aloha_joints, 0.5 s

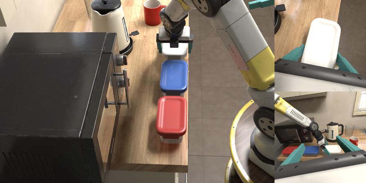R joints 27 -17 -5 144 79 69 43, 437 -113 311, 63 75 -23, 78 -62 13, 110. L joints 4 29 13 110 3 22 137, 642 38 49, 32 -31 -90, -71 -71 0, 103. Camera -299 918 1016, 60 -43 -68, -63 -77 -7
[0.076, 0.503, 0.230, 1.924, 0.059, 0.383, 2.386, 0.94, 0.464, -0.290, -0.085, 2.509, 1.372, 1.206, 0.747, 1.00]

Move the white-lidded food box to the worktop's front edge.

[0.076, 0.469, 0.231, 1.918, 0.067, 0.420, 2.385, 1.00, 0.465, -0.290, -0.085, 2.509, 1.372, 1.207, 0.748, 1.00]
